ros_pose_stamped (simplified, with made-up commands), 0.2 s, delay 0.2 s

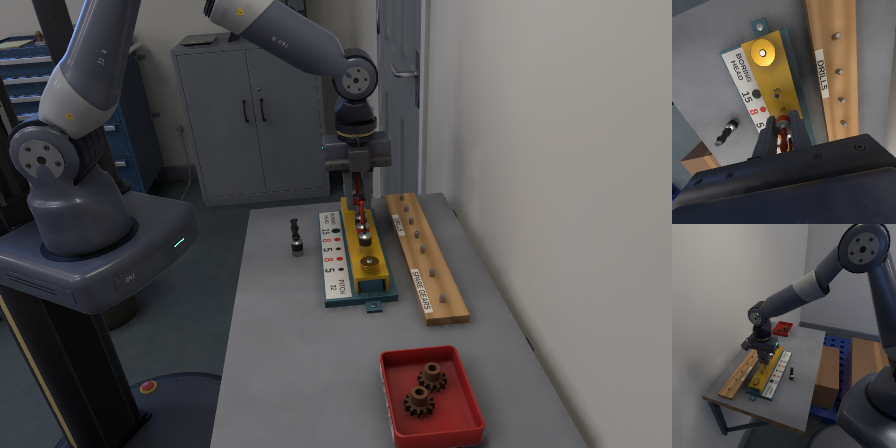R 481 236 89, -1 -1 -100, 87 50 -1, 20. Base. Camera 815 -479 502, -41 76 -50, 90 44 -7
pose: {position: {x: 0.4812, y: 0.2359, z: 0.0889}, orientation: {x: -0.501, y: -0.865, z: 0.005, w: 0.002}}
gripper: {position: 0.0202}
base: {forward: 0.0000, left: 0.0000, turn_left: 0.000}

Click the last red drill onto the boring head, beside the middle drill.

pose: {position: {x: 0.4814, y: 0.2341, z: 0.0857}, orientation: {x: -0.502, y: -0.865, z: 0.004, w: 0.002}}
gripper: {position: 0.0001}
base: {forward: 0.0001, left: 0.0000, turn_left: 0.000}
